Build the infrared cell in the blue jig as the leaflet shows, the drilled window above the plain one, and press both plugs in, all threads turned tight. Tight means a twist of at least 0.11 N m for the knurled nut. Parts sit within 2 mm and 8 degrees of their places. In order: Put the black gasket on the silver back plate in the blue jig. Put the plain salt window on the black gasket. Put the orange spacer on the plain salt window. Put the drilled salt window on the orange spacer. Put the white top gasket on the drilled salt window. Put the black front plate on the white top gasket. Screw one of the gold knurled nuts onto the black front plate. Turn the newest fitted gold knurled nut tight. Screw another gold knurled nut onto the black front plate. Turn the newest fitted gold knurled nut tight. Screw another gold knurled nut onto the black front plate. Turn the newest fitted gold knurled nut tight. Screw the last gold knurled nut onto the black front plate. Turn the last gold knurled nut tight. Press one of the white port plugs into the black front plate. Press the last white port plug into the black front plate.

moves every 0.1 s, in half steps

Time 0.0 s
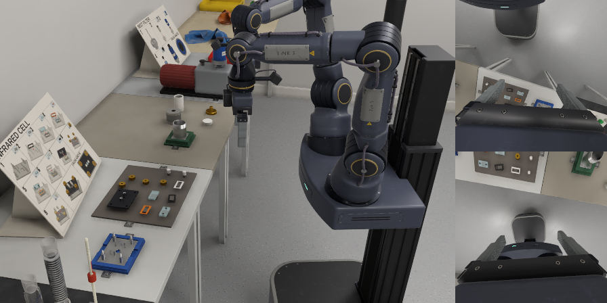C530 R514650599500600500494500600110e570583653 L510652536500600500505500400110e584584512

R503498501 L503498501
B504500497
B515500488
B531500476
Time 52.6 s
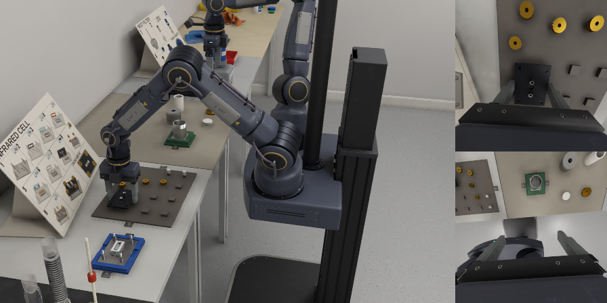C530 R490650650500600500519500598110e565585673 L422723561500600500598500482067e474608543

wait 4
L502498499
hold
hold
L502484499
L502468496
L504450476
L509444450
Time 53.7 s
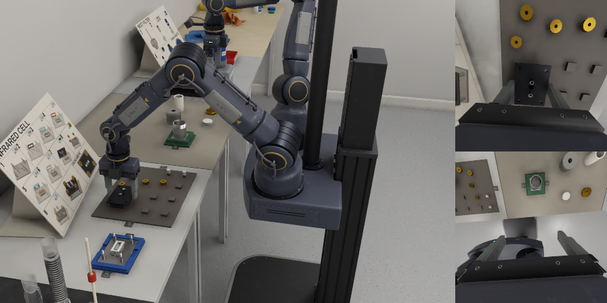C530 R490650650500600500519500598110e565585673 L422718559500600500598500482067e477605541

L512458420
L513478400
L516494389e520494438
L517496386500502500500
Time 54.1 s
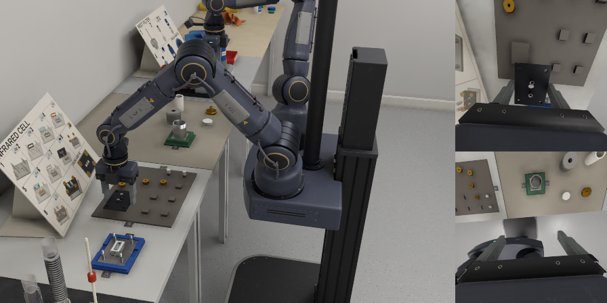C530 R490650650500600500519500598110e565585673 L425712540500600500598500482067e483601530

L517496386
L517496391
L515496392
L515496395
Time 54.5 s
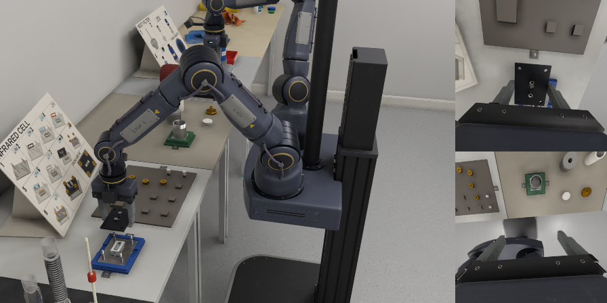C530 R490650650500600500519500598110e565585673 L428712518500600500598501481067e487601520

L513502410
L510508428
L507514458
L505514481
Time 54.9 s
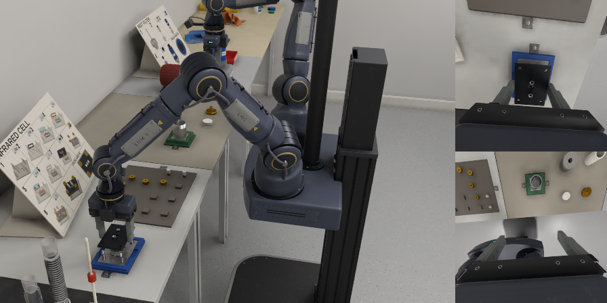C530 R490650650500600500519500598110e565585673 L429713503500600500598500481067e488603514

L503508498
L503502501
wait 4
L501498502
hold
hold
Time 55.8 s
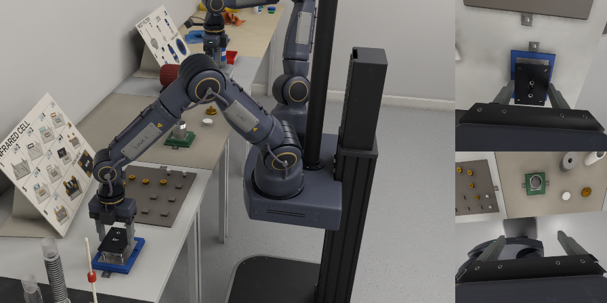C530 R490650650500600500519500598110e565585673 L430715502500600500598500481067e487604514

L501504502
L501510502
L503514501
L503514501
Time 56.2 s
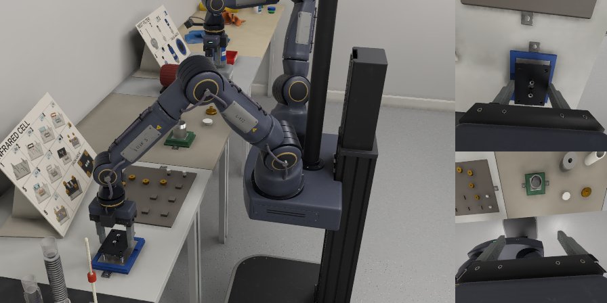C530 R490650650500600500519500598110e565585673 L430717502500600500598500481067e486605514

L503514501500502500500
L501512502
hold
hold
hold
L503500501500500500510
L503500501500500500507
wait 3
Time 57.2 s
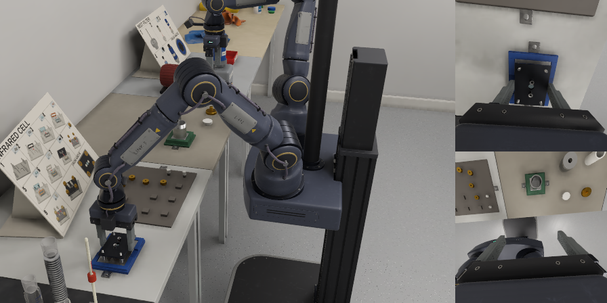C530 R490650650500600500519500598110e565585673 L430720503500600500598500480067e485606514

hold
hold
hold
hold
hold
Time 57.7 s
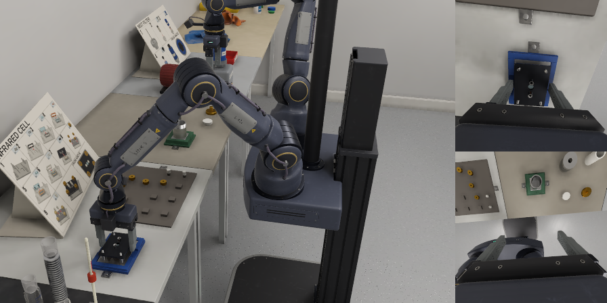C530 R490650650500600500519500598110e565585673 L430720503500600500598500480074e485606514

L500484500
L500470504500498500460
L497458530500496500460
L495458560500496500460
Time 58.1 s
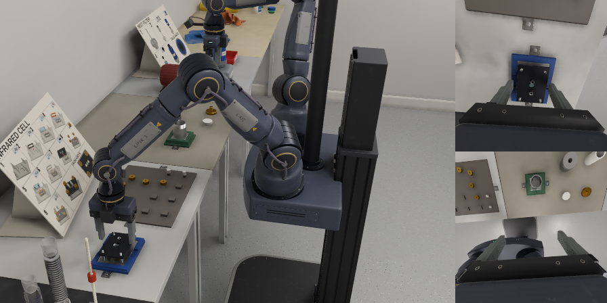C530 R490650650500600500519500598110e565585673 L429714506500600500598500482066e487604515

L488472587500494500500
L486492603500492500474
L484502611500492500500
L484502611500492500500e478502544
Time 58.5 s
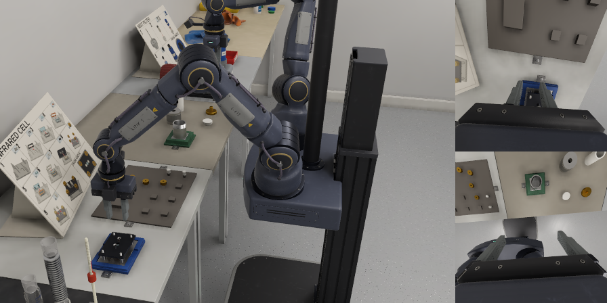C530 R490650650500600500519500598110e565585673 L426712527500600500599500487033e485601524

L485502608500492500500
L485504608500492500500
L484504611501490502500
L486502610501490502500
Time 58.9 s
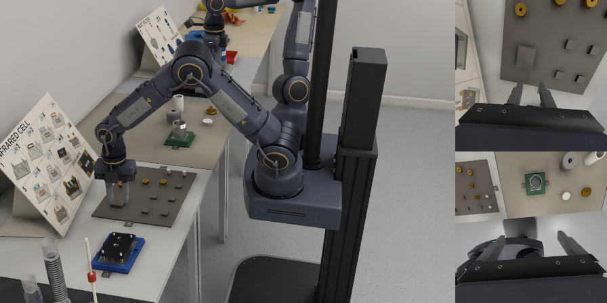C530 R490650650500600500519500598110e565585673 L422713549500600500600500494033e480603534

L485502608500492500500
L485504608500492500500
L484504607501492502500
L487504600501492502500
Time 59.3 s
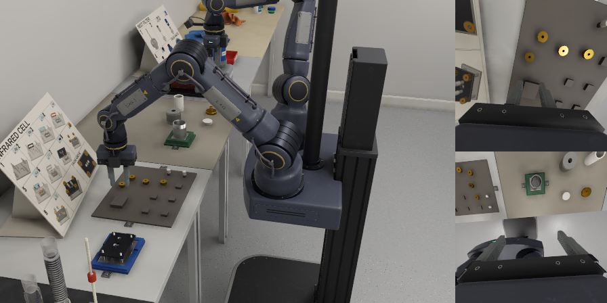C530 R490650650500600500519500598110e565585673 L419714571500600500600500499033e476606548

L489510582500494500500
L492516564502496499500
L495520538
L498518515501498502500
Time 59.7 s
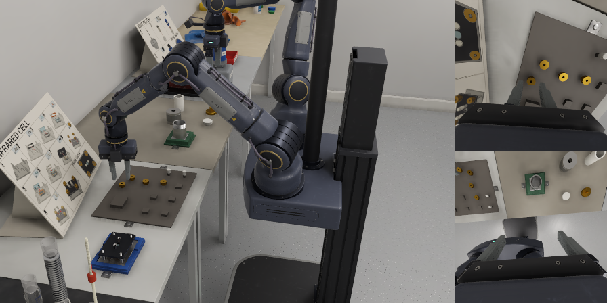C530 R490650650500600500519500598110e565585673 L417718582500600500600500502033e473610556

L501510502
hold
hold
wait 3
L501500497
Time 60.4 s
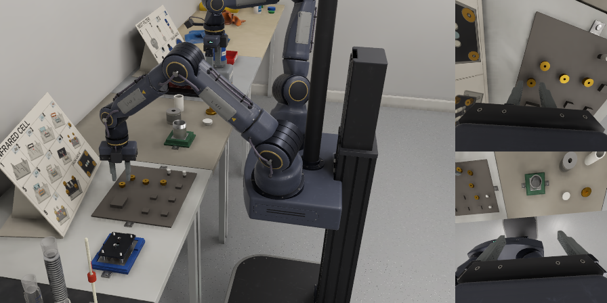C530 R490650650500600500519500598110e565585673 L417718582500600500600500503033e473611557

hold
hold
L502498499
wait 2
L502506499
L502514499
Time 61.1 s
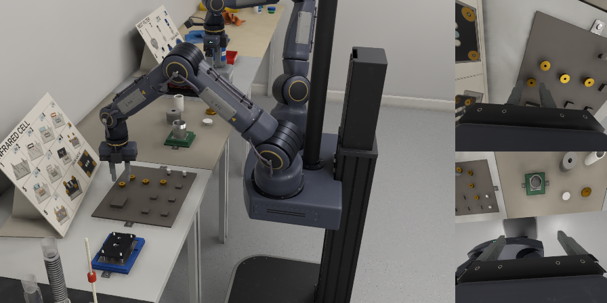C530 R490650650500600500519500598110e565585673 L417719582499600500600501503033e473611557

L502524499
L502526499
L502520499
L502512499
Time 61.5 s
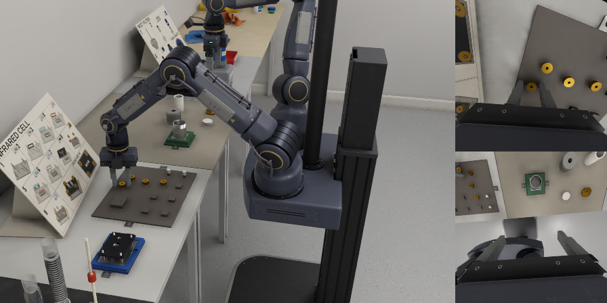C530 R490650650500600500519500598110e565585673 L417724582500600500600500503033e471613558

hold
hold
L502498499500500500479
hold
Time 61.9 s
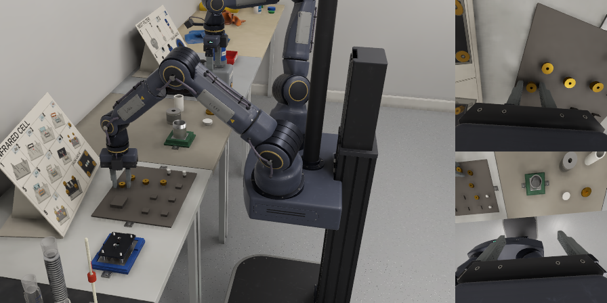C530 R490650650500600500519500598110e565585673 L417725582500600500600500503033e471614558

hold
hold
hold
hold
hold
L502498499500500500490
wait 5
L502484499e503496489
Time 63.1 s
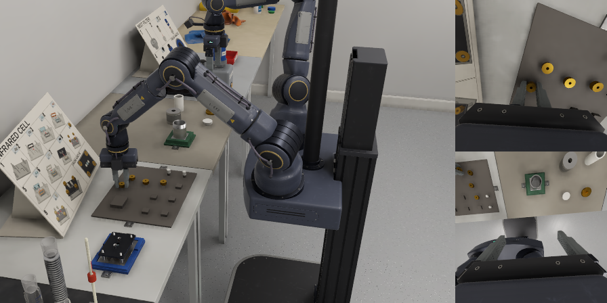C530 R490650650500600500519500598110e565585673 L417725582500600500600500503019e471614558

L502466496500498500500
L508448474500480500500
L517442447500458500500
L526456416500434500500
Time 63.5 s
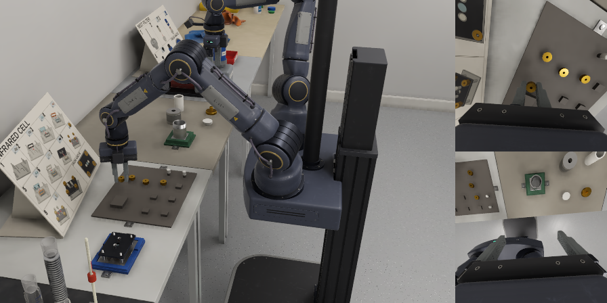C530 R490650650500600500519500598110e565585673 L419715575499600500598501522019e475608554

L530476397500418500500
L534490387500408500500
L535492385500406500500
L534492387500408500500
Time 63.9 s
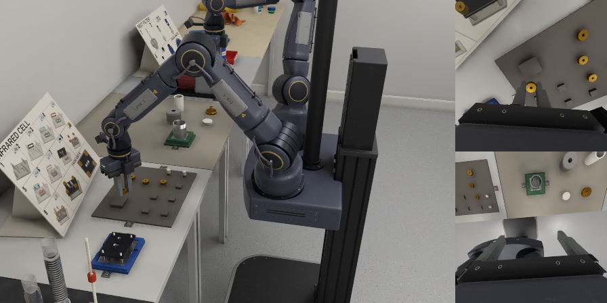C530 R490650650500600500519500598110e565585673 L425712552499600500565500576019e482600547

L533492386500408500500
L534492387499410498500
L535492385499408498500e511490495
L534494392500412500500e501498521
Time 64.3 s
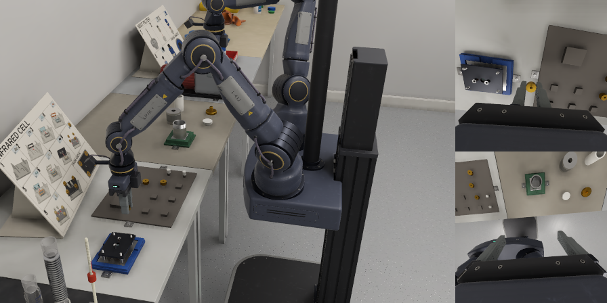C530 R490650650500600500519500598110e565585673 L432711529500600500505500600019e486597542

L533494393500412500500e490508534
L528498408500426500500e479518531
L521504424499440498500e474524526
L512510455497464499500e474522519
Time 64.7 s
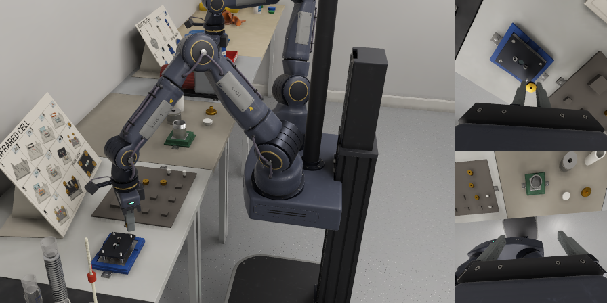C530 R490650650500600500519500598110e565585673 L437711512500600501458500591019e483600548

L506516480498484501500e480518513
L506512494500494500500
L503504498
hold
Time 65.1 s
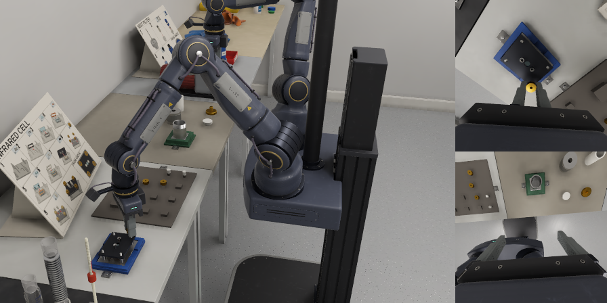C530 R490650650500600500519500598110e565585673 L437713510500600500453500588019e480602550

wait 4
L502498503
hold
hold
hold
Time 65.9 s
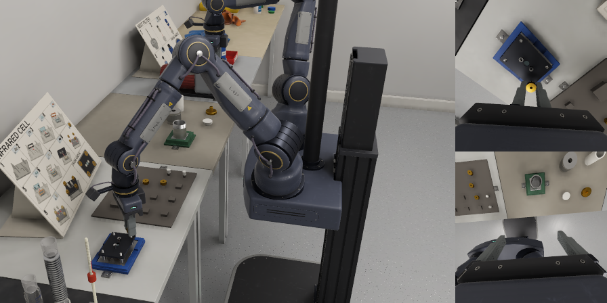C530 R490650650500600500519500598110e565585673 L437713511500600500454500589019e480602550

L503504501
L503508501e493508511
L503510501e489512516
L503510501e491512515
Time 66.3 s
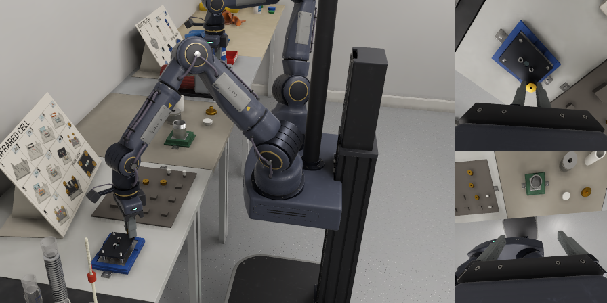C530 R490650650500600500519500598110e565585673 L438715511500600500453500589019e479604551

L503508501e493508507
L500508500
hold
hold
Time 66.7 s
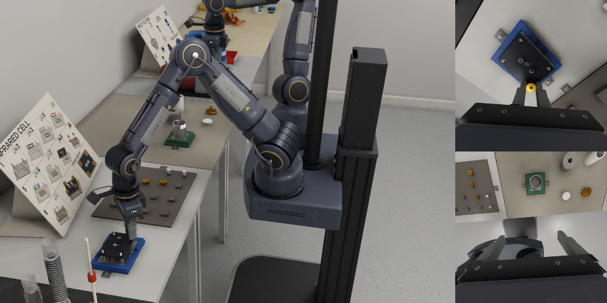C530 R490650650500600500519500598110e565585673 L438716511500600500453500589019e478605552

hold
L503500501501548502500
L503500501501596502500
L502500499500622500500
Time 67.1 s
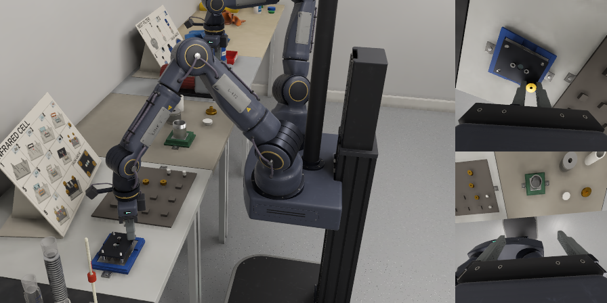C530 R490650650500600500519500598110e565585673 L438716511500600500494500600019e479603548

L502500499500624500500
L502500499500624500500
L502500499501626502500
L502500499501622502500
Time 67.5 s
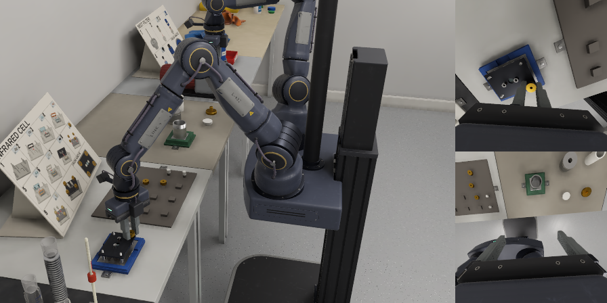C530 R490650650500600500519500598110e565585673 L438716510500600500572500569019e482600539

L502500499500622500500
L502500499500624500500
L502500499500622500500
L502500499500622500500
